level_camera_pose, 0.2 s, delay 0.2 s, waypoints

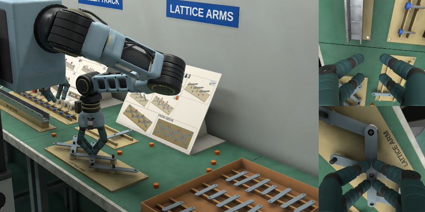R -213 607 1351, -1 100 0, -99 -1 -11, 1, tips 18 -9 129, 19 8 129, -19 8 129, -19 -9 129. L -393 531 1665, 11 99 -9, 68 0 73, 23, tips 19 20 131, 19 -20 131, -19 -20 132, -19 20 131. Base. Camera 662, 0 32 95, 100 -1 0
R447652588499600500401499489001t500500500i500500500m500500500r500500500 L402633666511599491568500573023t500500500i500500500m500500500r500500500 B500500500

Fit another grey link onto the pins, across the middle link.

R447654588499600500401499489000t500514494i500477486m500476486r500525485 Li500499500m500499500r500501500
